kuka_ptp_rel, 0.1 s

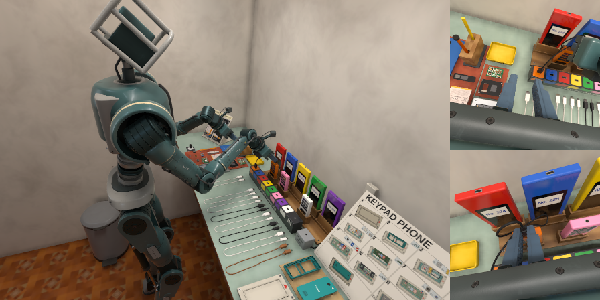R joints 32 -11 -26 77 -16 -70 29, 625 -27 954, 71 -1 -71, -1 -100 0, 9. L joints 25 20 -40 124 2 -95 44, 479 110 1016, 71 -2 -71, -1 -100 1, 26. Torso joints 491. Base. Camera 46 -884 1584, 30 81 -51, 94 -34 3

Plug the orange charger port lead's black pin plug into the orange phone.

R: PTP_REL {A1 -0.07, A2 0.02, A3 -0.03, A4 0.09, A5 -0.06, A6 0.03, A7 0.04}
R: GRIP(25.7)
